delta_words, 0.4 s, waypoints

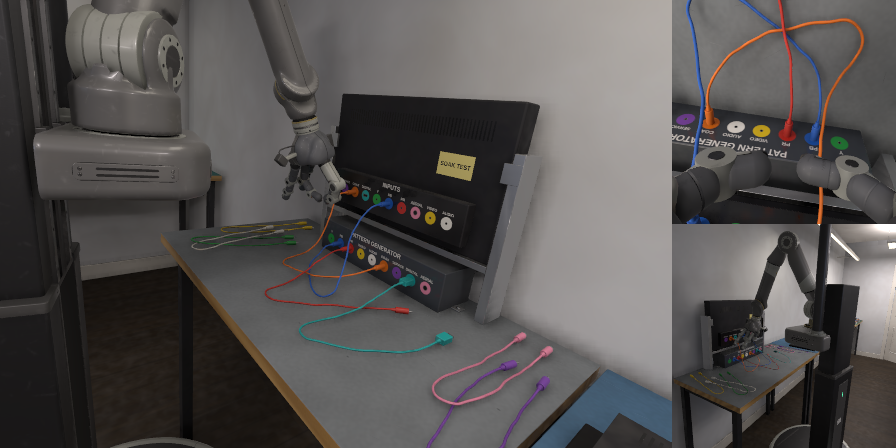R -7 207 890, 31 94 14, -65 10 75, 17, tips 0 -21 157, 30 122 159, 0 19 160, -30 124 157. Base. Camera 391, 3 28 96, 99 -11 0

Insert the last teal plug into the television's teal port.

R right 2 up 45 near 23 tipnear 5 tipright 3 close 1t500500500i500503498m500499500r500500500 B500500500
